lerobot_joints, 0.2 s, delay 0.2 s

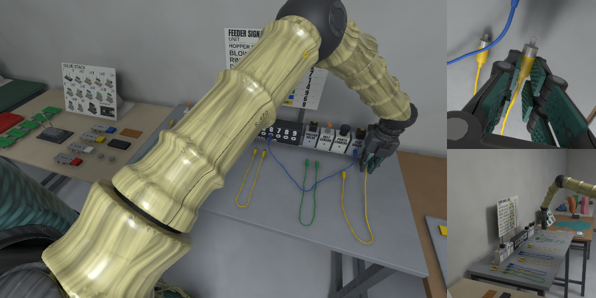R joints 112 16 -34 70 35 -50 -54, 789 -674 76, 0 1 -100, 2 -100 -1, 13. Torso joints 756. Base. Camera 114 -407 722, 64 30 -70, 37 -93 -7
{"j1.pos": 111.7, "j2.pos": 16.1, "j3.pos": -34.0, "j4.pos": 69.8, "j5.pos": 35.3, "j6.pos": -49.6, "j7.pos": -53.8, "grip.pos": 12, "t1.pos": 755.6, "forward.pos": 0.0, "left.pos": 0.0, "turn_left.pos": 0.0}

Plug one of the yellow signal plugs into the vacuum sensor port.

{"j1.pos": 105.0, "j2.pos": 18.9, "j3.pos": -34.4, "j4.pos": 55.3, "j5.pos": 35.2, "j6.pos": -56.6, "j7.pos": -50.0, "grip.pos": 0, "t1.pos": 756.2, "forward.pos": 0.0, "left.pos": 0.0, "turn_left.pos": 0.0}
